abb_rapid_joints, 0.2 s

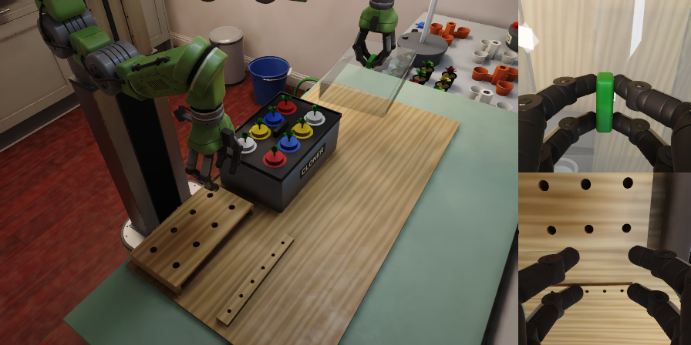R joints 5 -8 73 51 111 159 16, 515 -237 199, 0 0 -100, 1 100 0, 40, tips 18 -28 147, 18 28 146, -18 28 146, -18 -28 146. L joints 14 23 58 28 126 141 -63, 607 328 224, 1 0 -100, 100 9 1, 7, tips 19 12 145, 18 -12 145, -18 -12 145, -18 12 145. Torso joints 815. Base. Camera 934 -642 774, -43 56 -71, 82 58 -3
T_ROB_R: MoveAbsJ [5.3,-8.0,73.3,51.3,110.6,158.6,15.7], vmax, fine, tool0;
T_ROB_R: g_MoveTo 39.5;
T_ROB_R: Set_thumb [18.2,-27.9,146.6];
T_ROB_R: Set_index [18.4,27.6,146.3];
T_ROB_R: Set_middle [-18.4,27.9,146.3];
T_ROB_R: Set_ring [-18.4,-27.9,146.4];
T_ROB_L: MoveAbsJ [13.9,23.3,58.3,28.3,125.5,140.7,-63.2], vmax, fine, tool0;
T_ROB_L: g_MoveTo 7.4;
T_ROB_L: Set_thumb [18.6,11.7,145.3];
T_ROB_L: Set_index [18.4,-11.6,145.4];
T_ROB_L: Set_middle [-18.4,-11.6,145.5];
T_ROB_L: Set_ring [-18.4,11.8,145.4];
Set_torso [815.2];
Set_base [0.0,0.0,0.0];

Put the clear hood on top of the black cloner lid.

T_ROB_R: MoveAbsJ [5.3,-8.2,73.4,51.5,110.7,158.6,15.7], vmax, fine, tool0;
T_ROB_R: g_MoveTo 39.9;
T_ROB_R: Set_index [18.4,27.7,146.2];
T_ROB_R: Set_middle [-18.4,28.0,146.2];
T_ROB_R: Set_ring [-18.4,-28.3,146.3];
T_ROB_L: MoveAbsJ [10.4,19.4,68.8,24.9,119.4,148.8,-66.9], vmax, fine, tool0;
T_ROB_L: g_MoveTo 0.0;
T_ROB_L: Set_thumb [18.6,-13.0,131.6];
T_ROB_L: Set_index [18.4,23.7,123.7];
T_ROB_L: Set_middle [-18.4,23.7,123.1];
T_ROB_L: Set_ring [-18.4,-23.4,123.0];
Set_base [0.0,-0.1,0.0];
